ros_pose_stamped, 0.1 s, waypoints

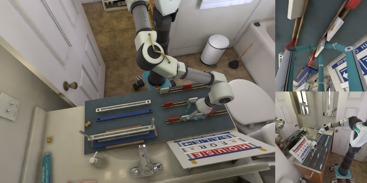R 588 -147 69, -9 -30 -95, 96 -28 0, 28, tips 0 -20 199, 17 10 199, -18 10 199. Base. Camera 737 -507 945, -45 16 -88, 42 90 -5
pose: {position: {x: 0.5881, y: -0.1471, z: 0.0687}, orientation: {x: 0.789, y: 0.593, z: -0.127, w: 0.096}}
gripper: {position: 0.0277}
thumb: {thumb_x: 0.0000, thumb_y: -0.0202, thumb_z: 0.1992}
index: {index_x: 0.0173, index_y: 0.0103, index_z: 0.1992}
middle: {middle_x: -0.0177, middle_y: 0.0101, middle_z: 0.1994}
base: {forward: 0.0000, left: 0.0000, turn_left: 0.000}

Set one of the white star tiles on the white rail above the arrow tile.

pose: {position: {x: 0.5884, y: -0.1468, z: 0.0668}, orientation: {x: 0.789, y: 0.595, z: -0.123, w: 0.092}}
gripper: {position: 0.0194}
thumb: {thumb_x: 0.0000, thumb_y: -0.0160, thumb_z: 0.1992}
index: {index_x: 0.0133, index_y: 0.0083, index_z: 0.1992}
middle: {middle_x: -0.0137, middle_y: 0.0081, middle_z: 0.1994}
base: {forward: 0.0001, left: 0.0007, turn_left: 0.000}
